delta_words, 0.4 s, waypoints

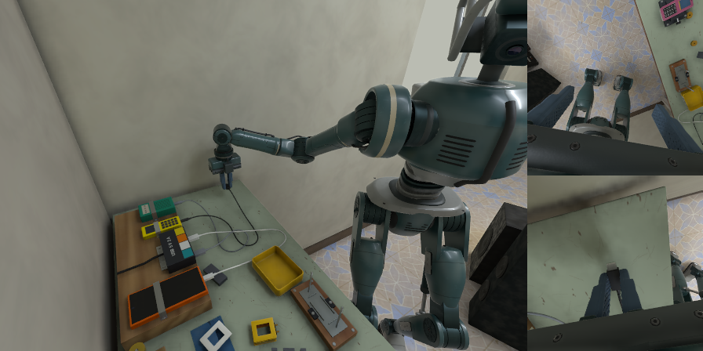R -142 509 786, 0 100 1, 87 0 48, 15. L 456 156 266, 0 100 0, -99 0 16, 110. Base. Camera 1343, 0 51 86, 100 0 0

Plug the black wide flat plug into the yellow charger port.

R left 19 up 27 near 92 ccw 37 close 14 L right 0 B500500500
